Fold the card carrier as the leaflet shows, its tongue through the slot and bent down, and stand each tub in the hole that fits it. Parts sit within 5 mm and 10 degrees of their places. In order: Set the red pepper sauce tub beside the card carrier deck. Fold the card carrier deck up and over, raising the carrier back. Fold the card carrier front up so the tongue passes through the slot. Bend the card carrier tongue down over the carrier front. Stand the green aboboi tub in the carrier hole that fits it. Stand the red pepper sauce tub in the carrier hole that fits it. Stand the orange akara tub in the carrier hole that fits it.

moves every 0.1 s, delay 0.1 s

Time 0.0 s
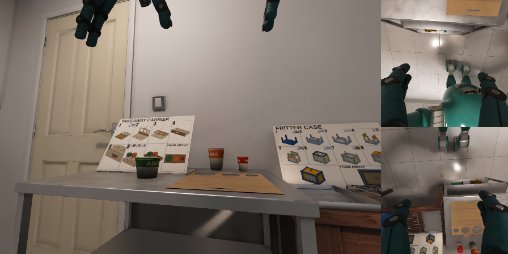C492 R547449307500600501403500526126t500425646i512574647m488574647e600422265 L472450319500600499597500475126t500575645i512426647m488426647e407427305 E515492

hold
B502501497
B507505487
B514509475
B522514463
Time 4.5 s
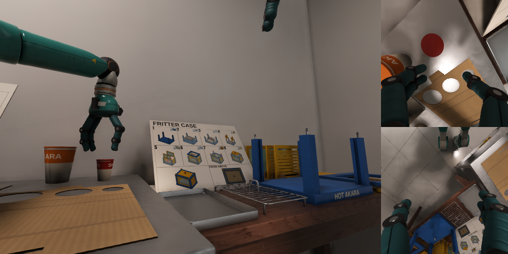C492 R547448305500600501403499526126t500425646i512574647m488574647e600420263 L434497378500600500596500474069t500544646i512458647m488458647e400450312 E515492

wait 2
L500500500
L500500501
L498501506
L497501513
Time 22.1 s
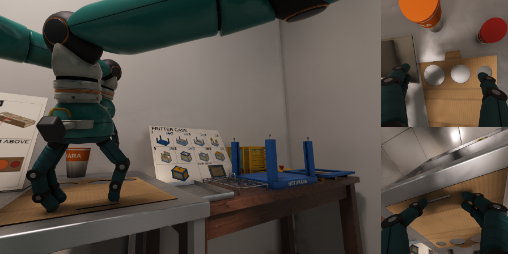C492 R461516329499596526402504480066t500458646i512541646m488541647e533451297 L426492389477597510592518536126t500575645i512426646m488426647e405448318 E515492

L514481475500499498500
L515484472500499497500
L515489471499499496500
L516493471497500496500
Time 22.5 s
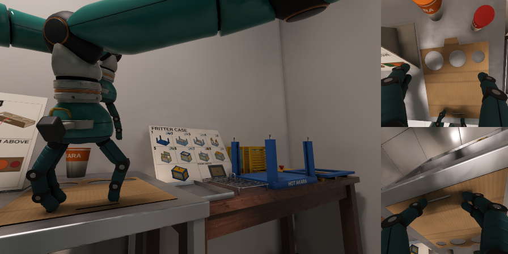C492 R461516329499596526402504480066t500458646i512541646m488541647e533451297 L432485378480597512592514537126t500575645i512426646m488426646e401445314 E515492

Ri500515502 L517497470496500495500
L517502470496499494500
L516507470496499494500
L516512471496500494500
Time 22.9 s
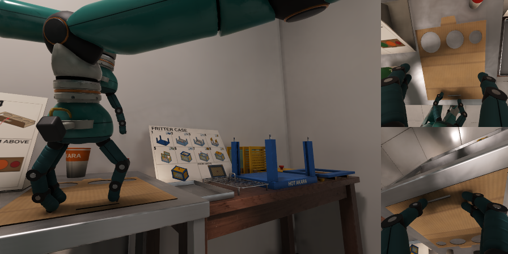C492 R461516329499596526402504480066t500458646i512541646m488541647e533451297 L442485362489599506592508537126t500575645i512426646m488426646e395445309 E515492

L516516473496500493500e490502491
L514518476495500493500e490502491
L510516482496500495500
L506512489498500497500
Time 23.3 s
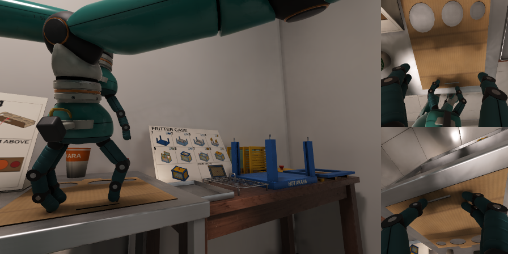C492 R461516329499596526402504480066t500458646i512541646m488541647e533451297 L448491351497600501593502537126t500575645i512426646m488426646e391447306 E515492

L502507496499500498500
hold
hold
hold
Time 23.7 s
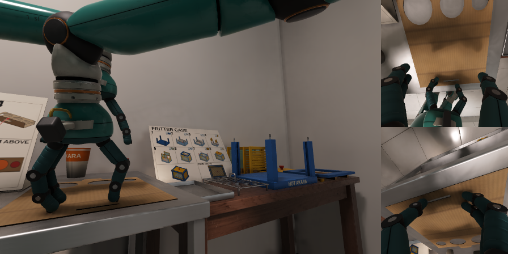C492 R461516329499596526402504480066t500458646i512541646m488541647e533451297 L449493349499600500593501537126t500575645i512426646m488426646e391447305 E515492

hold
L499501502
L499502503
L498502503
hold
L499501502
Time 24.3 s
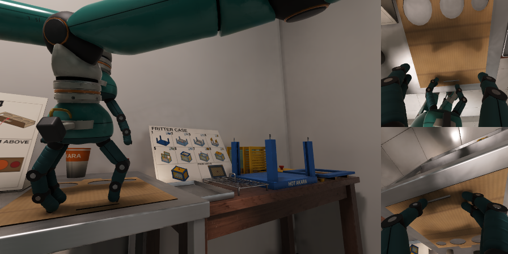C492 R461516329499596526402504480066t500458646i512541646m488541647e533451297 L449493350499600500593501537126t500575645i512426646m488426646e391447305 E515492

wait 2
L500505500501500498500
L501509498502500494500
L502515496503501489500
L504521494505501485500
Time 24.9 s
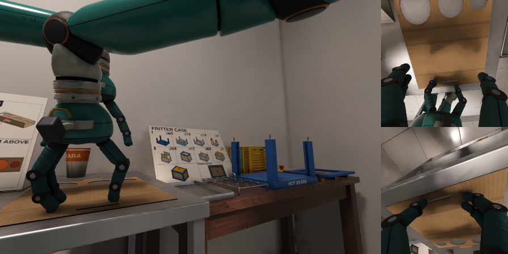C492 R461516329499596526402504480066t500458646i512541646m488541647e533451297 L450496349505600502593494537126t500575645i512426646m488426646e387450301 E515492

L504523494506502484500
L503521497506504483500
L501517502506506483500
L498513507505508484500
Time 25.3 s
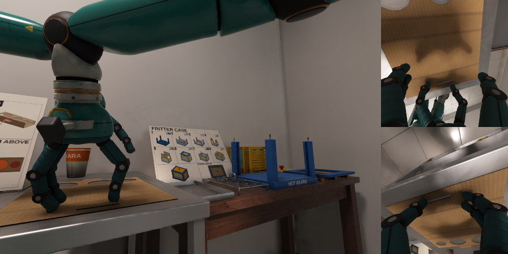C492 R461516329499596526402504480066t500458646i512541646m488541647e533451297 L452504347526596509590472532126t500575645i512426646m488426646e380453293 E515492

L496512511503510489500
L495513514501512496500
L496516511499511505500
L497518506498508512500
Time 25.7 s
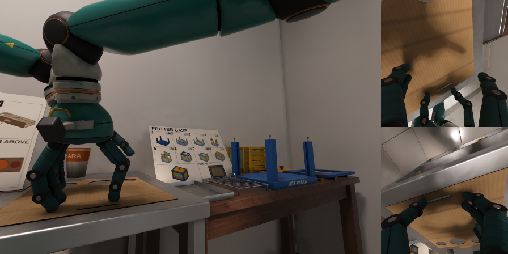C492 R461516329499596526402504480066t500458646i512541646m488541647e533451297 L451510351542591508589457515126t500575645i512426646m488426646e378455291 E515492

L498516502498504512500
L498513501499502507500
L498514502
L498517503500501498500m500498500
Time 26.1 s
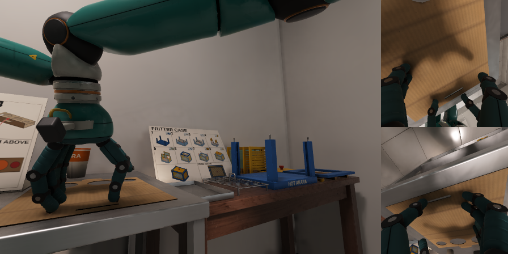C492 R461516329499596527402504480066t500458646i512542646m488541647e533451297 L450514351529596504595471510126t500575645i512426646m488428647e381455297 E515492

L498517503500501496500m500497499
Lm500497500
hold
Ri500514503
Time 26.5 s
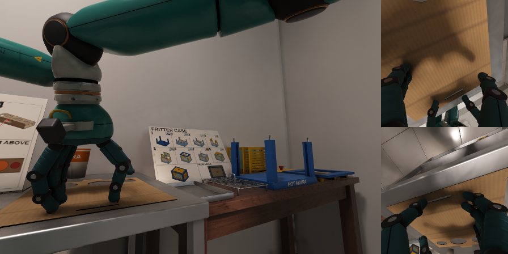C492 R461517330499596527402504481066t500458646i512542646m488541647e533451297 L451515352527596503596473511126t500575645i512426646m488427647e382455298 E515492

Lm500497499
R498514500 L496512502
R498512500i500513502 L496507503m500496499
R498512500 L496499503
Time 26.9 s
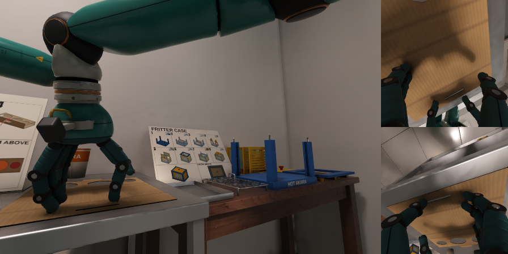C492 R461516329499596527402504481066t500458646i512542648m488541647e533451297 L451515352526596503596474511126t500575645i512426646m488428647e382455298 E515492

L496489504
Ri500514501 L497483503
Ri500514500 L498484502m500502500
L499492501
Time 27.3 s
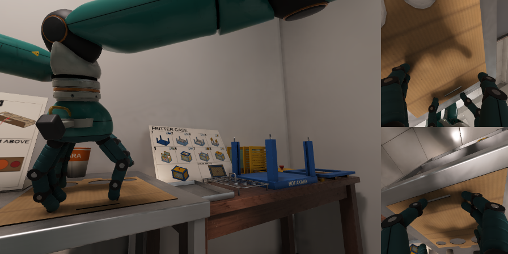C492 R461516329500596526402505480066t500458646i512541648m488541647e533451297 L450510352530595503595470510126t500575645i512426646m488423646e381454296 E515492

Ri500514500
L499500501
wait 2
Li500502500m500501500
Li500507502m500507502
Li500507502
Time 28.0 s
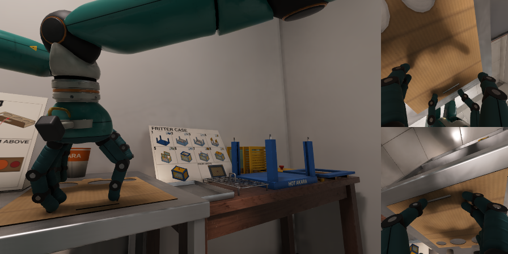C492 R461516329500596526402506480066t500458646i512541647m488541647e533451297 L450508353531595504594468509126t500575645i512427647m488427647e381454295 E515492

Li500507502m500507502
Li500507502m500507502
Li500507502m500507502
Li500507502m500507502
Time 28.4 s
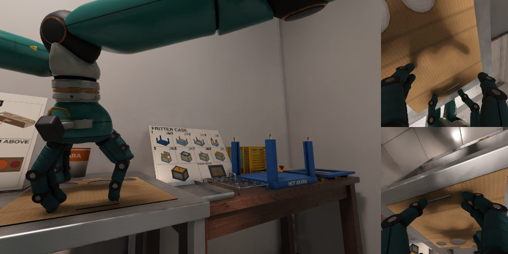C492 R461516329500596526402506480066t500458646i512541647m488541647e533451297 L450508353531595504594468510122t500575645i512436649m488436649e381454295 E515492

Li500506501m500505501
Ri500513501 L500501501m500504500
Li500503500
Li500503500m500503500
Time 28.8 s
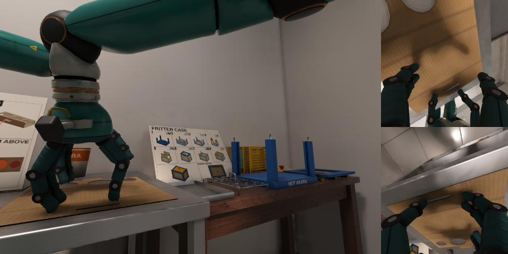C492 R461516329500596526402506480066t500458646i512541646m488541647e533451297 L450508353531595504594468510114t500575645i512444650m488443650e381454295 E515492

Li500503500m500503500
Li500503500m500503500
L497501504500499500500i500503500m500503500
L494500508500497502500i500503500m500503500
L489499516501494504500m500503500
L484498524502491506500i500502500m500503500
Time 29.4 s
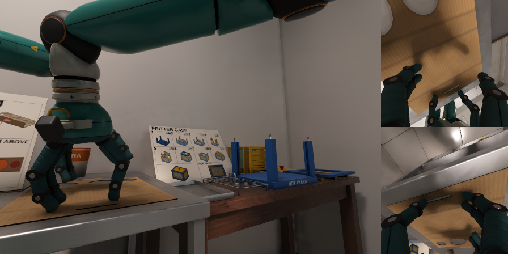C492 R461516329500596527402506480066t500458646i512541646m488541647e533451297 L448508355529596505595471512110t500575645i512448650m488447650e382454297 E515492

L480497530502488508500i500502500m500503500
L478496534502487509500i500502500e511495513
L477496535502487509500m500502500e513493514
L477496536503486510500i500502500m500502500
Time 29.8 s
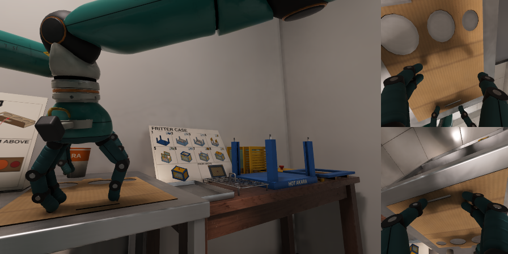C492 R461516329500596527402506480066t500458646i512541646m488541647e533451297 L440506366518598511594480527108t500575645i512449650m488450650e385453301 E515492

L476498536503486510500
L476499537502488509500
Ri500512502 L476503537502491507500i500501499m500502499
L478507536502494504500
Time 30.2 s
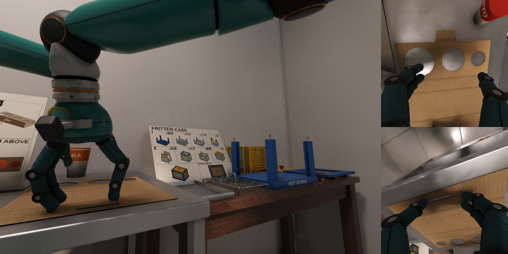C492 R461516329500596527402506480066t500458646i512541646m488541647e533451297 L428504384500599517589493546107t500575645i512451650m488452650e394452310 E515492

L480510534501496502500i500502499
L482512531i500503500m500502500
L486511525i500503500m500503500
L490508517
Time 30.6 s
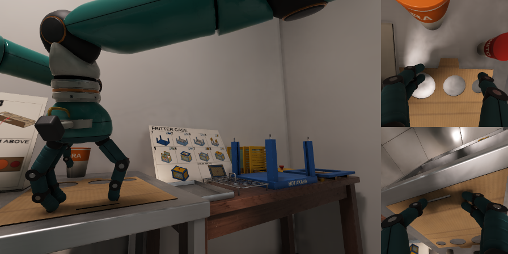C492 R461516329500596526402506480066t500458646i512541646m488541647e533451297 L420509398496598517586495550104t500575645i512454649m488454649e401454317 E515492

L495504509i500502499m500502499
L498502503
L499501501i500502499m500501499
Li500502499m500502499
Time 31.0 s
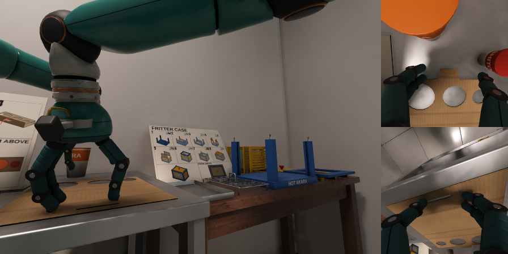C492 R461516329500596526402506480066t500458646i512541646m488541647e533451297 L418510401496598518586495550101t500575645i512456649m488457649e403455319 E515492

Li500503499m500503499
L500504500
L501509500i500503499m500503499
L501514499
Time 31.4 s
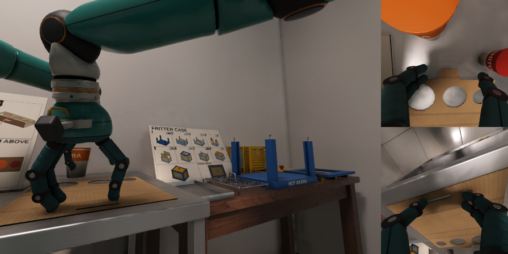C492 R461516329500596527402505480066t500458646i512541646m488541647e533451297 L418511401496598518586495550098t500575645i512459648m488460647e402455318 E515492

L501517498i500502499m500502499
L500516498
Ri500513502 L500513499i500501500m500501500e499500500
L500510500
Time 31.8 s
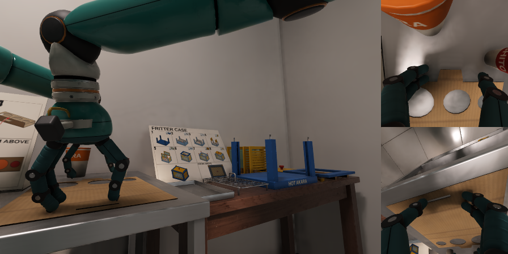C492 R461516329500596526402506480066t500458646i512541646m488541647e533451297 L419518400496598518586495550096t500575645i512462647m488462646e401457318 E515492

L500508501
L499507501
hold
hold
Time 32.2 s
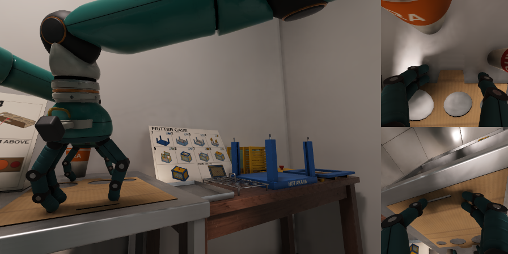C492 R461516329500596527402506480066t500458646i512541647m488541647e533451297 L419519400495598518586495550096t500575645i512462647m488463646e401457318 E515492

L500504500
L501503498
L502503496
L502503495
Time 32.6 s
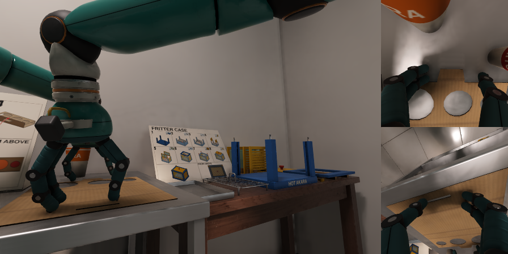C492 R461516329500596527402505480066t500458646i512541647m488541647e533451297 L419519399495598518587495550096t500575645i512462647m488463646e400457317 E515492

L502503496
L502503497
L502503498
hold
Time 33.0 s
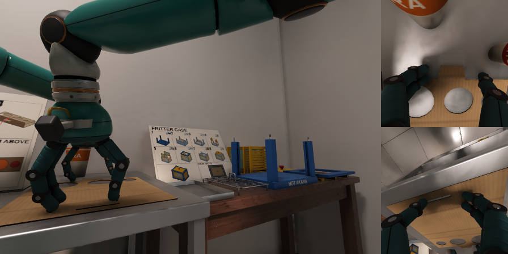C492 R461516329500596526402505480066t500458646i512541647m488541647e533451297 L420519398495598518587495550095t500575645i512462647m488464646e399456316 E515492

hold
Ri500513501 L501501499498499501500
L501498501497498502500
L502495502497497504500m500499500
L502492501496497506500
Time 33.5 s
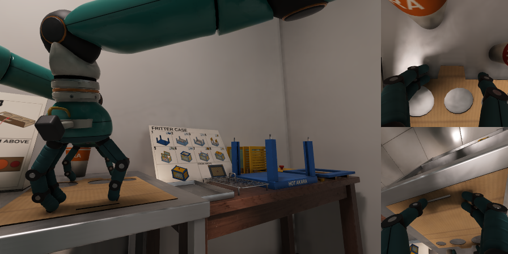C492 R461516329500596526402505480066t500458646i512541646m488541647e533451297 L420518398493598516587498550095t500575645i512462647m488463647e401456317 E515492

L502490500495498508500
L503489500494498509500
L504489499494498509500
L504489498495499507500
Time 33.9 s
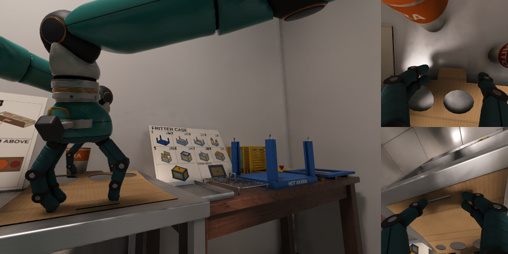C492 R461516329500596526402506480066t500458646i512541646m488541647e533451297 L421513398480598509584513552096t500575645i512462647m488463646e409454322 E515492

L503490497497500505500
L503492497498500503500
Ri500513502
hold
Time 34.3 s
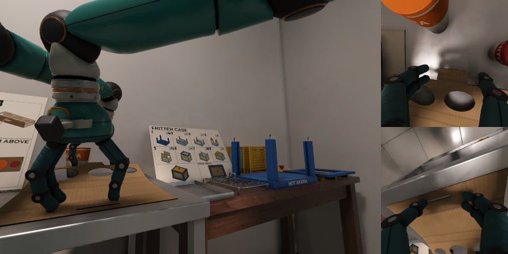C492 R461516329500596526402506480066t500458646i512541646m488541647e533451297 L422509397473596506583520551096t500575645i512462647m488463646e412453323 E515492

L501501499499499500500
hold
L501500498
L502498497499501500500
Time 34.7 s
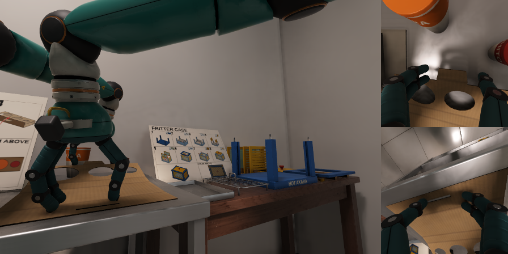C492 R461516329500596526402505480066t500458646i512541646m488541647e533451297 L422509397473596505583521551096t500575645i512462647m488463646e412453324 E515492

L503495496499503500500
L503492497499506501500
L502489498499509501500
L501485497500510499500t500498501
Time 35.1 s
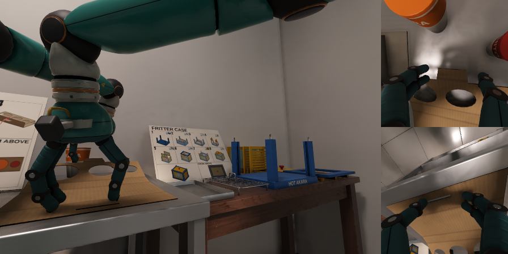C492 R461516329500596526402505480066t500458646i512541646m488541647e533451297 L422507396472596506586522546096t500575645i512462647m488463646e412452323 E515492

L502483495500509497500t500496502
L503484494500506498500
L503488493t500496502
L502494495
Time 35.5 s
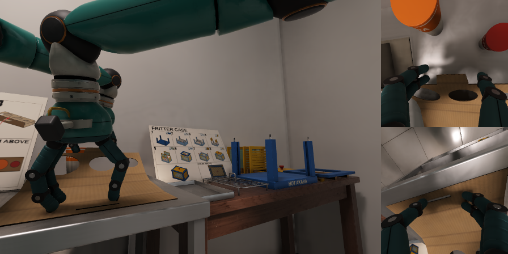C492 R461516329500596526402505480066t500458646i512541646m488541647e533451297 L424499394475596510591519537093t500573646i512462647m488463646e408449320 E515492

L500499498t500499501
Lt500502499
Lt500506498
L501500499t500498499i500478500m500477500
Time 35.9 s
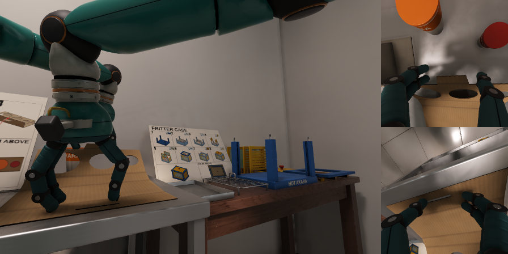C492 R461516329500596526402505480066t500458646i512541646m488541647e533451297 L424498394475596510591519537094t500574646i512462647m488463646e408448320 E515492

L503496496499501499500t500491498i500470500m500470500
L506491491t500497499i500473500m500469500
L508485484500501499500i500484499
L511481477501501498500t500502500i500491499m500491499
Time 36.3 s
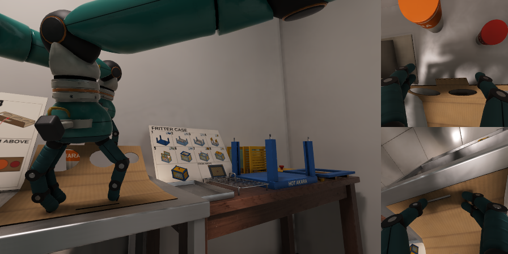C492 R461516329500596526402505480066t500458646i512541646m488541647e533451297 L425495391477597510591518537122t500571645i512433647m488431647e407447319 E515492

L514481473500501498500t500502500e487489485
L516483471499500498500t500504499
L517488471498500497500t500505499i500499500
L517492470498500496500
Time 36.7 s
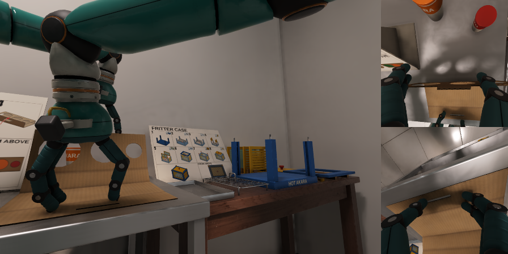C492 R461516329500596526402505480066t500458646i512541646m488541647e533451297 L433486377481598510592514538126t500575645i512426647m488426647e401443312 E515492

L517497469497500495500t500503499
L518501469496500494500
L517506470496500494500
L516510470496500494500t500499501
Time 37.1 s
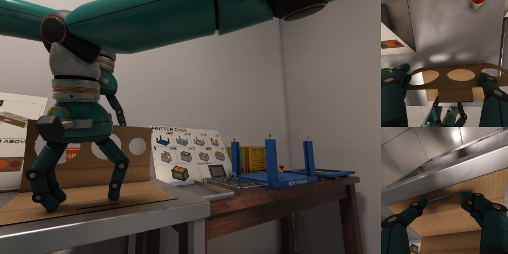C492 R461516329500596526402505480066t500458646i512541646m488541647e533451297 L441485363489599506592508538126t500577644i512426647m488426647e396444308 E515492

L516515472495500493500
L514518475495500494500t500497501
L510516482497500495500t500497501
L507512488498500497500t500497501
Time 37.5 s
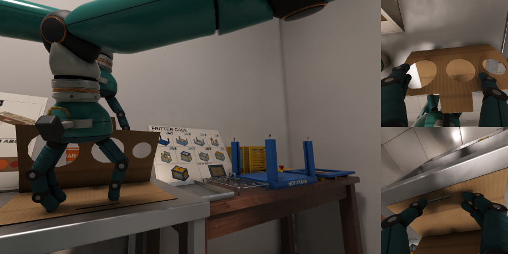C492 R461516329500596526402505480066t500458646i512541646m488541647e533451297 L448492352498600501593502538126t500575645i512426647m488426647e391446305 E515492

L503506495t500498501
L500503500499501499500
L499501501t500498501
Lt500498501
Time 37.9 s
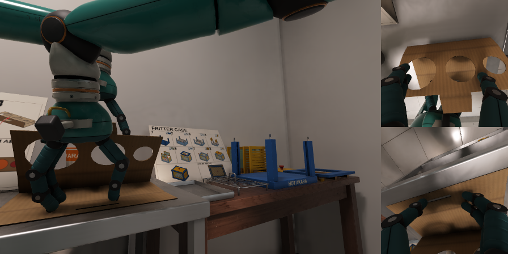C492 R461516329500596526402505480066t500458646i512541646m488541647e533451297 L449493350499600500593500537126t500574646i512426647m488426647e391447305 E515492

Lt500498501
Lt500498501
L500504500500500499500
L501508499502500495500
L502514497504500491500
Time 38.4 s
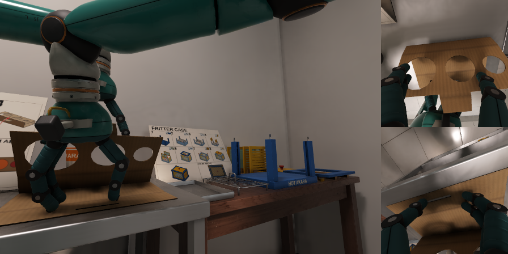C492 R461516329500596526402505480066t500458646i512541646m488541647e533451297 L449494350501600501593499537126t500572647i512426647m488426647e390447304 E515492

L504519494505500487500
L505522494506501484500
L504521497506503483500t500501500
L501517501506505483500
